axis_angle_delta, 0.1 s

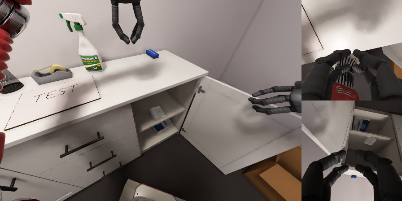R 575 -300 844, 51 45 -73, -78 60 -17, 18, tips 19 -19 146, 18 15 146, -18 15 146, -18 -15 146. L 563 206 1031, 0 0 -100, 50 -87 0, 4, tips 18 10 147, 18 -10 147, -18 -10 147, -18 10 147. Head 16 44. Camera 190 23 1120, 69 20 -70, 28 -96 0

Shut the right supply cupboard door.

right position: 0.6 -3.5 1.6; rotation: 0.39 0.72 -0.57 8.7; gripper: 2.1; thumb: 0.0 0.0 0.0; index: 0.0 0.3 0.1; middle: 0.0 0.2 0.1; ring: 0.0 -0.2 0.1
left position: 0.0 0.0 0.0; gripper: 0.4; thumb: 0.0 0.1 0.0; index: 0.0 0.1 0.0; middle: 0.0 0.0 0.0; ring: 0.0 0.0 0.0
